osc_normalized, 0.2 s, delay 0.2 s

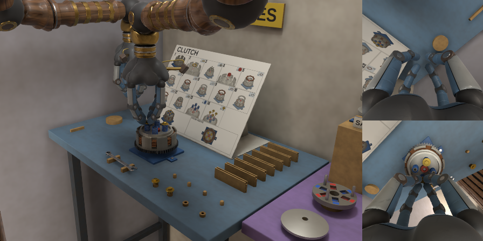R 500 405 933, -1 -1 -100, -98 -20 1, 13, tips 0 -16 178, 16 0 179, 0 17 179, -16 0 178. L 614 643 933, 0 0 -100, -100 6 0, 26, tips 0 23 179, 23 0 179, 0 -23 179, -23 0 179. Base. Camera -71 -396 1307, 62 70 -36, 75 -66 1

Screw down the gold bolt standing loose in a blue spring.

[-0.001, 0.002, -0.008, 0.009, 0.008, 0.472, 0.86, 0.000, 0.000, 0.000, 0.000, 0.000, 0.000, 0.000, 0.000, 0.000, 0.000, 0.000, 0.000, 0.000, 0.000, 0.000, 0.000, 0.000, 0.000, 0.73, 0.000, 0.000, 0.000, 0.000, 0.000, 0.000, 0.000, 0.000, 0.000, 0.000, 0.000, 0.000, 0.000, 0.000, 0.000]
